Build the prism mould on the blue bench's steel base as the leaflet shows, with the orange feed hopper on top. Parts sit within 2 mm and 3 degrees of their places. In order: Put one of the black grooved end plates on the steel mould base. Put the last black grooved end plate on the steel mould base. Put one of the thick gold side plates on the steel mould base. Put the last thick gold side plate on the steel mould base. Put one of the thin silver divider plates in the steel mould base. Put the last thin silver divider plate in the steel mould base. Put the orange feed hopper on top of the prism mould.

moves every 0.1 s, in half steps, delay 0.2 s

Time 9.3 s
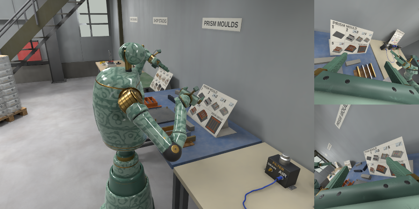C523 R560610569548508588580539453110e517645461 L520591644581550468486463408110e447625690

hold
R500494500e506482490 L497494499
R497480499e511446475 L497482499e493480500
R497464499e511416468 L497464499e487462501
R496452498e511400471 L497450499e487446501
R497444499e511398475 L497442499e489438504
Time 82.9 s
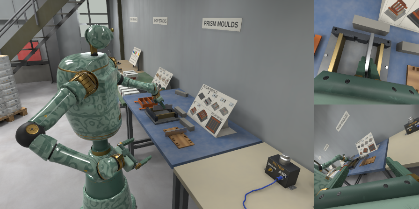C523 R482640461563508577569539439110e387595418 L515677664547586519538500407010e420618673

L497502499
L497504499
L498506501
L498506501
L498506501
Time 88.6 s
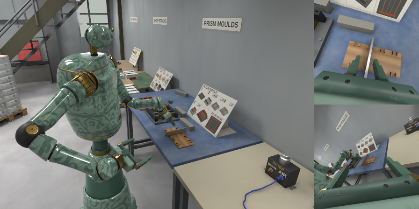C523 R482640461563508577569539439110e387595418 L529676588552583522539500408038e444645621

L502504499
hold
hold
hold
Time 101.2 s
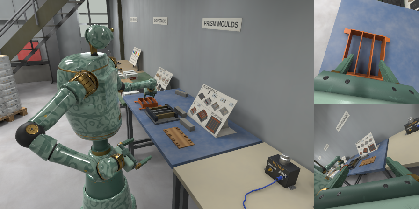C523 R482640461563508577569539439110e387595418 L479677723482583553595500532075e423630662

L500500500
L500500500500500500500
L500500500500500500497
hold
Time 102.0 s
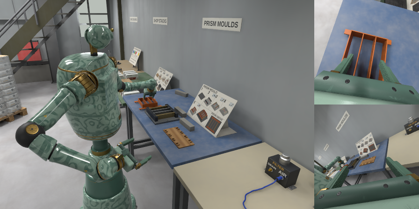C523 R482640461563508577569539439110e387595418 L478679725481582553594500534076e424629663

L489538520
L491542521
L495542519500500500490
L496532514
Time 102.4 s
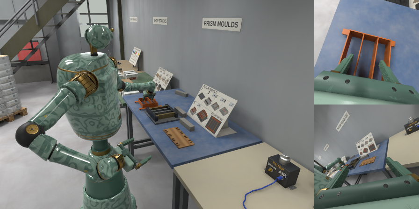C523 R482640461563508577569539439110e387595418 L476686729481582554594499534076e424628664

L496522509
L498510504
hold
hold
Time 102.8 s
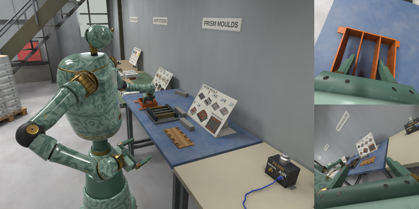C523 R482640461563508577569539439110e387595418 L475692732481582554594500534066e427628664

L500500500500500500460
L500502500500500500460
L500502500500500500460
L500502500500500500490
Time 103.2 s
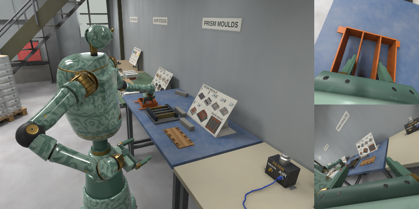C523 R482640461563508577569539439110e387595418 L475692732481582554594500534053e427628664

L500502500500500500490
L500502500500500500490
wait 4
L500488500
L500474500
L499454503
L500438500
L503418494502504499500
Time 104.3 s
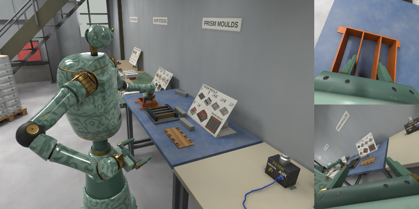C523 R482640461563508577569539439110e387595418 L475689732481582554594500534054e425627665

L509408488502510499500
L517434474501522502500
L527466459501530502500
L532490451501536502500
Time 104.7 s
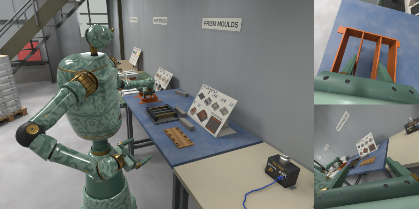C523 R482640461563508577569539439110e387595418 L476673730485582555596499529054e420626666

L534494450500538500500
L531496450500536500500
L530496448500536500500
L532496447500536500500
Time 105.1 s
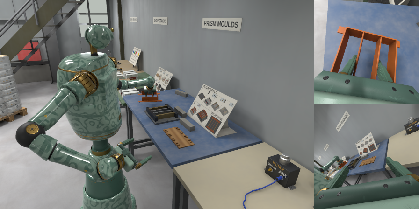C523 R482640461563508577569539439110e387595418 L482672721497582557600500506054e415627666

L532496447500538500500
L532496447500538500500e485498502
L530496448500536500500
L530496448500536500500
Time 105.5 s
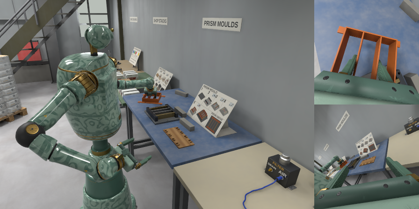C523 R482640461563508577569539439110e387595418 L490672709514582556597500475054e410626666

L532496447499536498500
L531496445499536498500
L529496446500536500500
L531496445500538500500
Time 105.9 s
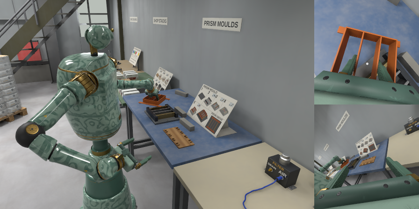C523 R482640461563508577569539439110e387595418 L497672698528582550587500451054e408624668

L532496447500536500500
L529496446500536500500
L528496444499536498500e506492506
L528496444499536498500e508492507
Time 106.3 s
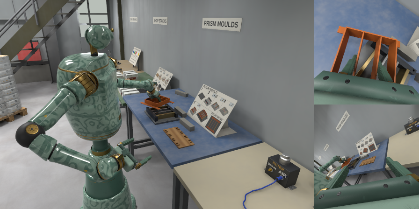C523 R482640461563508577569539439110e387595418 L502672688539582542573501431054e409622670

L529498446500536500500e513492506
L525500451500532500500
L521502460500526500500
L513510471499518498500
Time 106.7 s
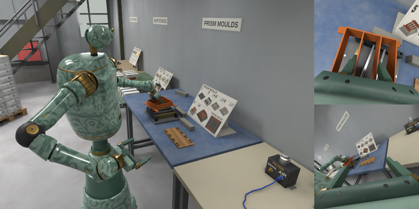C523 R482640461563508577569539439110e387595418 L509672675550582528549501413054e411620672

L509514483499512498500
L502510492
hold
hold
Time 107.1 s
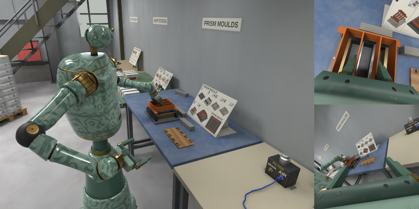C523 R482640461563508577569539439110e387595418 L512675670553582522537500407054e413620672

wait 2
L497500499
L499504498
L500506500
L500506500500498500500
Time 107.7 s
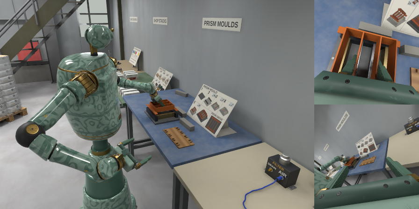C523 R482640461563508577569539439110e387595418 L512675670553582522538500407054e413620671

L498506501
L497506499
L499506498
L499506498
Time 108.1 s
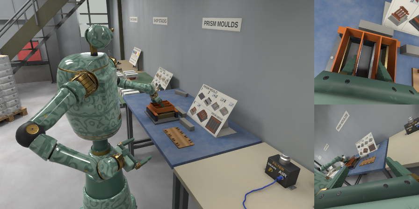C523 R482640461563508577569539439110e387595418 L512678670553582522538500408054e413621670

L500506500
L497506499
L499506498
L499508498
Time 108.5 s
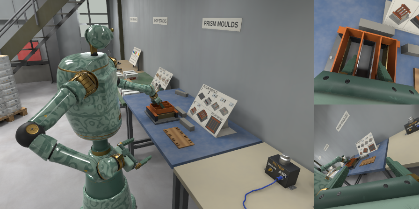C523 R482640461563508577569539439110e387595418 L512680670553582522538500408054e413622670

L500508500
L497508499
L497510499
hold
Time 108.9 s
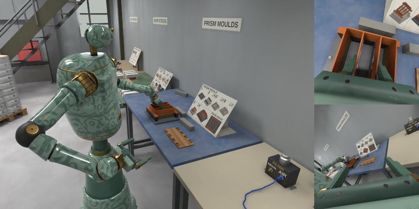C523 R482640461563508577569539439110e387595418 L512681670553582522538501408054e413622670

L497512499
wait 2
L500508500500500500518
L500502500
L500494500
L497494499500498500500
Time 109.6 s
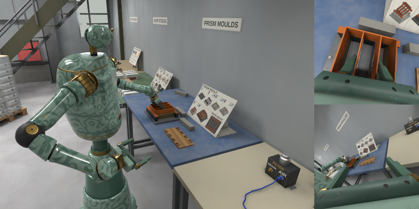C523 R482640461563508577569539439110e387595418 L512682669553582522538501407072e413622670

hold
L500496500e498504497
L496484498e494498501
L488470495e489488509
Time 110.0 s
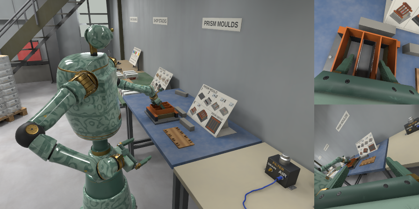C523 R482640461563508577569539439110e387595418 L512681670553582523539501408072e413623669

L480450493e482476517
L471436489e476468523
L461422485e467460524
L452418482e461460520
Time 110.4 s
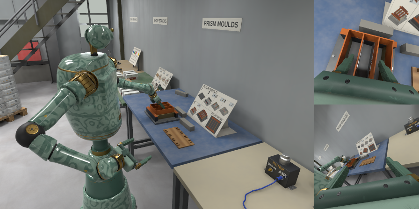C523 R482640461563508577569539439110e387595418 L509673668553582523539501408072e409618672

L451424480e462464515
L458438483e468474509
L470452488e480482505
L482468492e488490503
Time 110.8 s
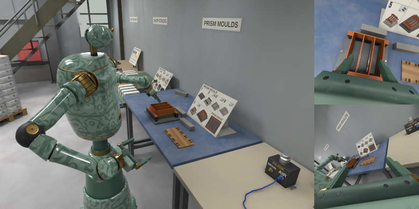C523 R482640461563508577569539439110e387595418 L500657664553582522538500408072e401611676

L491484496
hold
hold
hold
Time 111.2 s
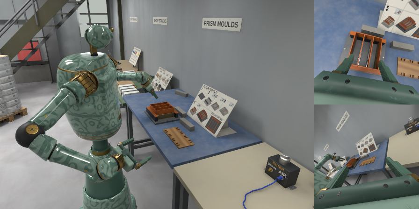C523 R482640461563508577569539439110e387595418 L496651663553582522539500408072e399610676

hold
hold
hold
hold
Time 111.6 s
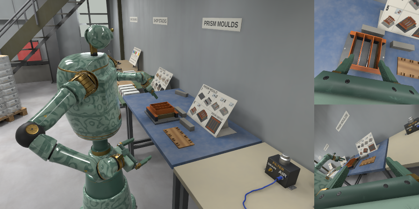C523 R482640461563508577569539439110e387595418 L496651663553582523539501408072e399610676

hold
hold
hold
hold
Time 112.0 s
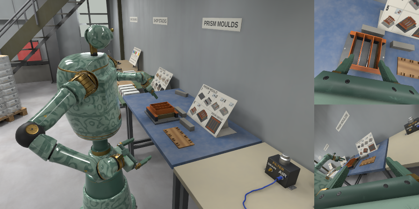C523 R482640461563508577569539439110e387595418 L496651663553582523539501408072e399610676

done
